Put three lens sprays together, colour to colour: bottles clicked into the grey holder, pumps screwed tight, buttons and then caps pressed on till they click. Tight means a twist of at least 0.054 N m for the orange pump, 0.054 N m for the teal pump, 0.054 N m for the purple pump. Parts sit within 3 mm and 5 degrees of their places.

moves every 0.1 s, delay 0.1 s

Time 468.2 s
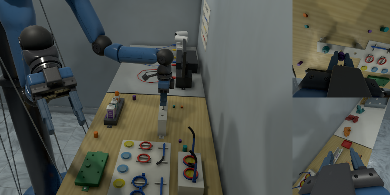C530 R458583359541558430414500449054e406609446 L521659514500600500488500401022e448600548

L491465501501491500500
L476476503501476501500
L461485505500461501500
L451494507500452500500
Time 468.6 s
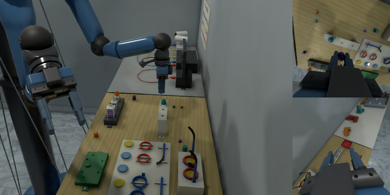C530 R458583359541558430414500449054e406609446 L516644515500600500507500400022e445602549

L446500508500447500500
L446502509500445501500
L447502508500446501500
L448503508500447501500
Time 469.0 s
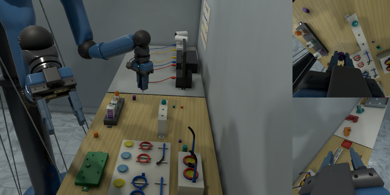C530 R457583359541558430414500449054e406609446 L493642518501600500575500434022e427608556

L448503508500447500500
L450502507500449500500
L453502507500452501500
L461501506500460501500
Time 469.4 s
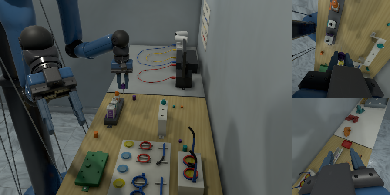C530 R458583359541558430414500449054e406609446 L468643522501600500599499516022e406609569

L471501504500470500500
L482501503500480500500
L490501502500489501500
L496500500500495501500
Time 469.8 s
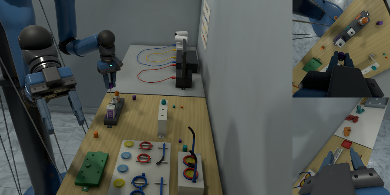C530 R457583359541558430414500449054e406609446 L456644524500600501584500554022e400608575

hold
hold
hold
hold
hold
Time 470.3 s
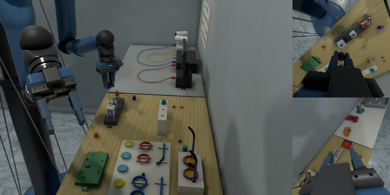C530 R458583359541558430414500449054e406609446 L456644524500600501583500556022e400608575

hold
L500510500
L501521500
L501529500
L500532500499500499500
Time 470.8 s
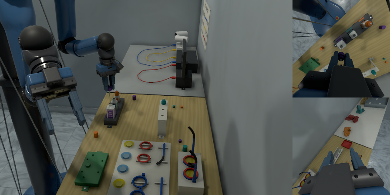C530 R458583359541558430414500449054e406609446 L456650524499600501583500556022e399608576

L500531500
L500527500
L500520500500500500500
L499514500
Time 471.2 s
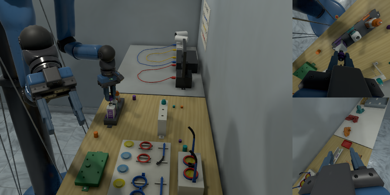C530 R458583359541558430414500449054e406609446 L456663524500600500583500556022e397608577

L500510500
L500508500
L500505500
hold
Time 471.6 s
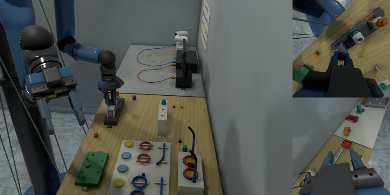C530 R458583359541558430414500449054e406609446 L456667524500600500583500556022e397608577

hold
hold
L500502500500523500500
L499502500500546500500
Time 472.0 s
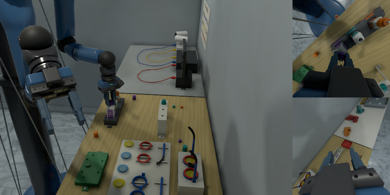C530 R458583359541558430414500449054e406609446 L456667524500600500585500552022e397608577

L499502500500554500500
L499502500500555500500
L499502500500555501500
L499502501500555501500
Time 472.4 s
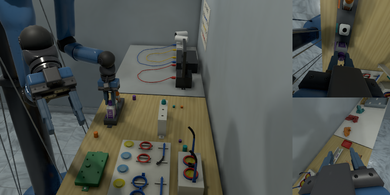C530 R458583359541558430414500449054e406609446 L456667524500600500593500464022e397608578

L499502501500555500500
L499502501500555500500
L499502501500555500500
L499502501500555501500
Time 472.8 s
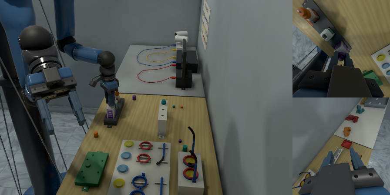C530 R458583359541558430414500449054e406609446 L456667524501600500546500411022e397608578

L499502501501555501500
L499502501501554500500
L499502501500555500500
L500502501500555500500
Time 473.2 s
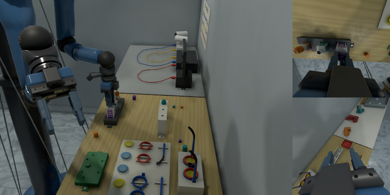C530 R458583359541558430414500449054e406609446 L456667524501600500466500406022e397608578

L500502501500555500500
L500502501500555500500
L500502501501555500500
L500502501501555500500
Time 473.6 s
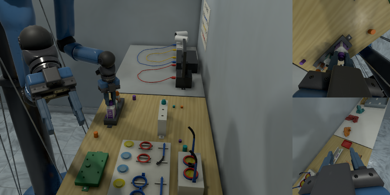C530 R457583359541558430414500449054e406609446 L456668524500600500404500471022e397608578

L500502501500555500500
L500502501500555500500
L500502501500555500500
L500502501500555500500
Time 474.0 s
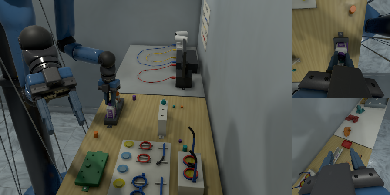C530 R457583359541558430414500449054e406609446 L456668524500600499414500551022e397608578

L500502501500555500500
L500502501500555500500
L500502500500555500500
L500502500500554500500
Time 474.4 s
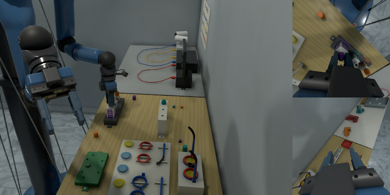C530 R457583359541558430414500449054e406609446 L456668524500600500470500595022e397608578

L500502500500554500500
L500502500500551500500
L500502500500532500500
L500502501500512500500
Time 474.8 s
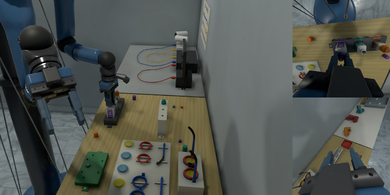C530 R457583359541558430414500449054e406609446 L456668524500600500545500589022e397608577

hold
hold
L500502500500500500510
hold
hold
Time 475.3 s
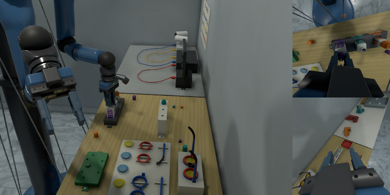C530 R457583359541558430414500449054e406609446 L456668524500600500548500588022e397608578

hold
hold
L500499500
L500499500500496500500
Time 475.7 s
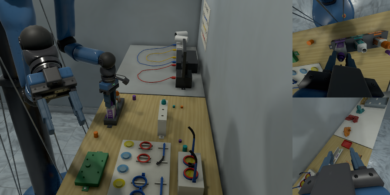C530 R458583359541558430414500449054e406609446 L456668524500600500548500588032e397608578

L500499501500477500500
L499500501500456500500
L499500500500447500500
L500500500500446500500
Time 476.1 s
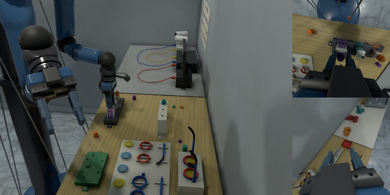C530 R458583359541558430414500449054e406609446 L456668524500600500494500600032e397608578

L500499500500446500500
L500499500500445500500
L500500500500445500500
L500500500500446500500
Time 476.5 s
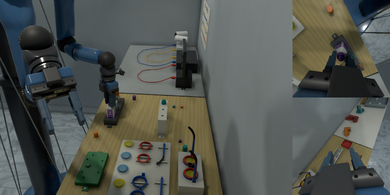C530 R458583359541558430414500449054e406609446 L456668524500600500429500570032e397608578

L500500500500446500500
L500500500500446500500
L500500500500445500500
L500500500500445500500
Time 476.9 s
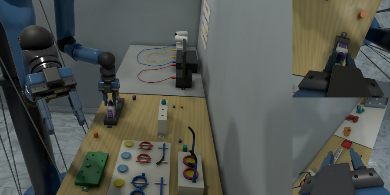C530 R458583359541558430414500449054e406609446 L456668524500600500401500485032e397608578

L500499500500446500500
L500499500500446500500
L500500500500445500500
L500500500500445500500
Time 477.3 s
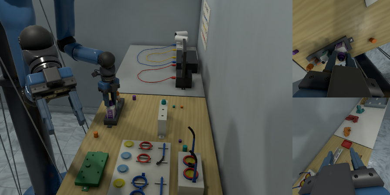C530 R458583359541558430414500449054e406609446 L456668524500600500445500417032e397608578

L500500500500446500500
L500499500500446500500
L500499500500445500500
L500500500500445500500
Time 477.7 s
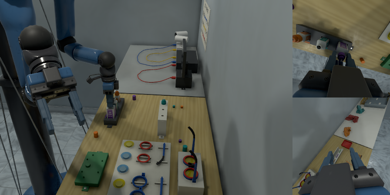C530 R458583359541558430414500449054e406609446 L456668524500600501514500401032e397608578

L500500500500446500500
L500500500500450500500
L500500500500468500500
hold
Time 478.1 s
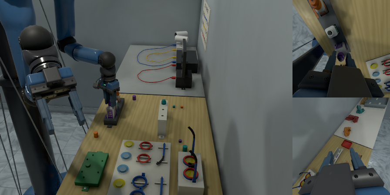C530 R458583359541558430414500449054e406609446 L456668524500600501580501440032e397608577

hold
L499500500500500500487
hold
hold
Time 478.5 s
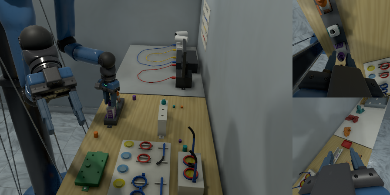C530 R458583359541558430414500449054e406609446 L456668524500600501581501442027e397608578

hold
L500499501500504500500
L500500501499523500500
L500500501500544500500
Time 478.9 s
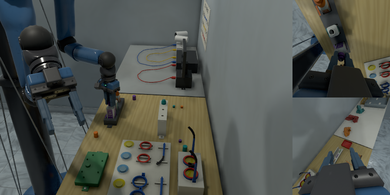C530 R458583359541558430414500449054e406609446 L456668524500600500572500430023e397608578

L500500501500553500500
L500500501500554500500
L500500501500555500500
L500500501500555500500
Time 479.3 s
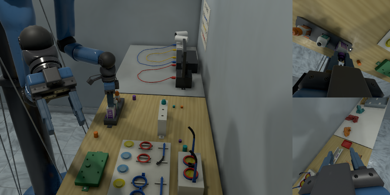C530 R458583359541558430414500449054e406609446 L456668524500600500498500400023e397608578

L500500501500554500500
L500500501500554500500
L500500501500555500500
L500500501500555500500
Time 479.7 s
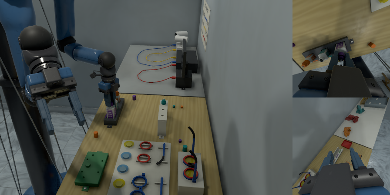C530 R458583359541558430414500449054e406609446 L456668524500600500425500434023e397608578

L500500501500555500500
L500500501500555500500
L500500501500555500500
L500500501500554500500
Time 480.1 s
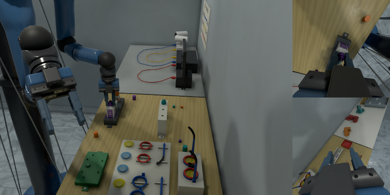C530 R458583359541558430414500449054e406609446 L456668524500600500401500512023e397608578

L500500501500554500500
L500500501500555500500
L500500501500555500500
L500500501500554500500
